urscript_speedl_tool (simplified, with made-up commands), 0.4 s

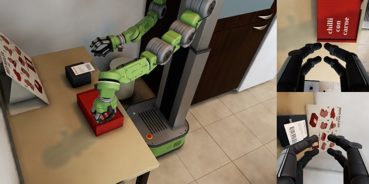R -150 883 1201, -85 17 -50, -15 -98 -9, 20, tips 18 -18 147, 18 18 146, -18 18 147, -18 -18 147. L -61 903 745, -9 98 15, 86 1 52, 4, tips 18 10 146, 18 -10 147, -18 -10 146, -18 10 146. Base. Camera 1062, 8 70 71, 99 -11 0

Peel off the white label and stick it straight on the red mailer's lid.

right: speedl(in_tool([0.014, -0.114, -0.023, -0.12, 0.00, 0.00]), a=5)
right: rq_move(214)
right: set_thumb([0.000, 0.000, 0.000])
right: set_index([0.000, 0.000, 0.000])
right: set_middle([0.000, 0.000, 0.000])
right: set_ring([0.000, 0.000, 0.000])
left: speedl(in_tool([-0.003, -0.002, 0.002, 0.00, 0.00, 0.00]), a=5)
left: rq_move(247)
left: set_thumb([0.000, 0.000, 0.000])
left: set_index([0.000, 0.000, 0.000])
left: set_middle([0.000, 0.000, 0.000])
left: set_ring([0.000, 0.000, 0.000])
set_base([0.000, 0.000, 0.000])
